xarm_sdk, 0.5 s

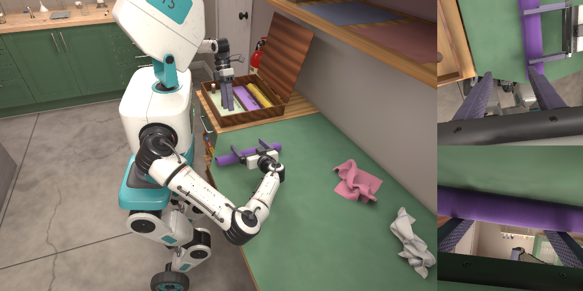R 366 94 41, -29 92 -26, -96 -30 0, 126. L 289 204 170, 12 -40 -91, 25 -87 42, 63. Base. Camera 215 -790 812, 2 75 -66, 100 -4 -1
right.set_servo_cartesian([365.8, 93.6, 41.5, -179.7, 75.1, -72.5])
right.set_gripper_position(836)
left.set_servo_cartesian([288.5, 204.4, 170.4, 155.4, 0.0, 16.2])
left.set_gripper_position(422)
base.move(0.0, 0.0, 0.0)

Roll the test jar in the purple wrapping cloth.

right.set_servo_cartesian([358.3, 117.6, 32.6, -180.6, 74.9, -73.5])
left.set_servo_cartesian([289.3, 204.4, 170.2, 155.5, 0.0, 16.2])
base.move(-0.1, 0.0, 0.0)
